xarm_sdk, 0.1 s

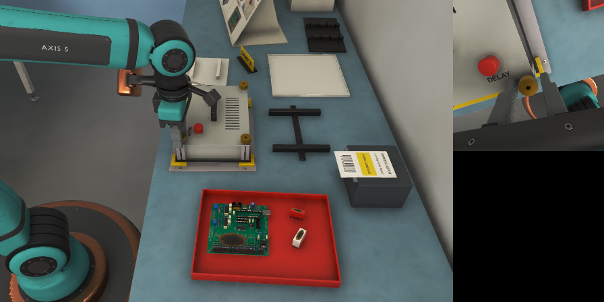R 403 165 74, 0 0 -100, -1 -100 0, 32. Camera 582 -466 671, -8 70 -70, 99 11 0
arm.set_servo_cartesian([403.3, 164.5, 74.1, -179.8, 0.0, -0.5])
arm.set_gripper_position(251)

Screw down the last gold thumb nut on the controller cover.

arm.set_servo_cartesian([403.2, 164.3, 74.1, -179.8, 0.1, -32.5])
arm.set_gripper_position(4)
